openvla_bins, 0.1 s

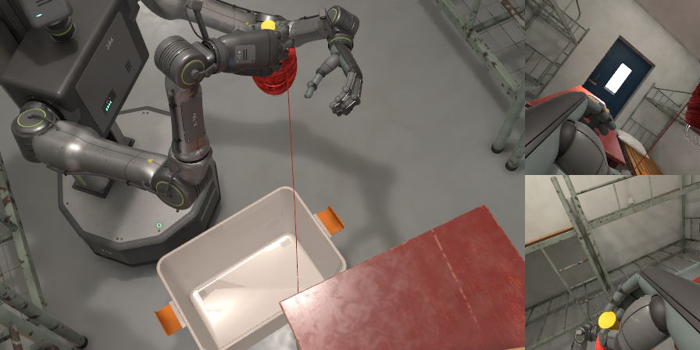R 10 -295 1314, 20 -42 89, 98 12 -17, 23, tips 19 36 148, 26 78 149, 5 75 149, -15 68 144, -33 74 130. L 149 -189 1592, -60 79 -14, -69 -42 59, 66, tips 18 -14 148, 25 -98 150, 5 -98 149, -15 -99 145, -33 -101 130. Camera 2321, -9 -45 -89

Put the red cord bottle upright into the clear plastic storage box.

128 128 128 128 128 128 17 128 128 128 128 128 128 128 128 128 128 128 128 128 128 128 123 137 127 128 127 127 144 128 127 128 128 129 128 128 129 128 128 128 128 128 128 128
